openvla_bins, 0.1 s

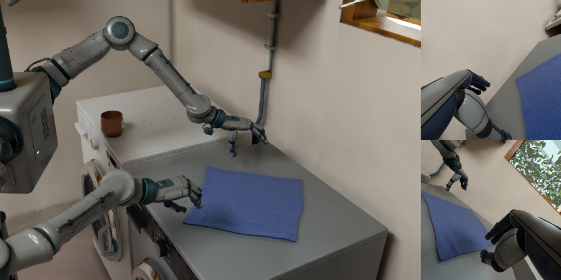R -58 171 1240, 43 66 62, 78 -61 11, 21, tips 15 29 122, 21 65 123, 4 65 123, -12 65 120, -28 67 108. L 132 24 1557, 37 80 47, -93 36 11, 93, tips 15 9 122, 21 -103 119, 4 -104 123, -13 -103 120, -29 -101 99. Camera 1693, 3 -88 -47

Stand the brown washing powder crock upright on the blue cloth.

123 127 114 128 125 127 56 128 128 128 128 128 128 128 128 128 128 128 128 128 128 128 116 118 138 129 117 128 255 128 128 128 128 128 128 128 128 128 128 128 128 128 128 128
